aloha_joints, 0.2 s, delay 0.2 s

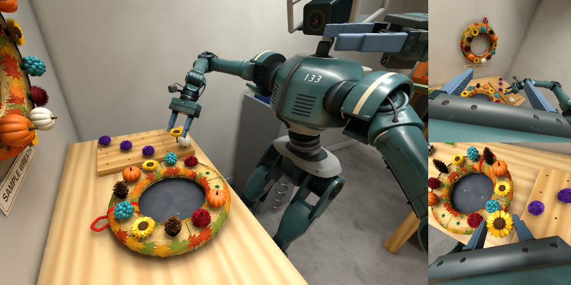R joints 92 66 -96 126 -110 55 32, 462 -184 129, 49 33 -81, 57 -82 0, 54. L joints 53 50 25 140 -82 86 33, 309 218 470, 71 -70 -7, -70 -71 12, 110. Torso joints 413. Base. Camera 649 443 473, -42 -75 -51, -89 46 5
[0.930, 0.872, 0.443, 2.438, -1.426, 1.499, 0.571, 1.00, 1.612, 1.150, -1.668, 2.204, -1.916, 0.955, 0.562, 0.49, 0.413, 0.000, 0.000, 0.000]

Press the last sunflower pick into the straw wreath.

[0.930, 0.872, 0.444, 2.438, -1.426, 1.500, 0.570, 1.00, 1.607, 0.851, -1.641, 2.268, -2.081, 1.109, 0.945, 0.40, 0.413, 0.000, 0.000, 0.000]
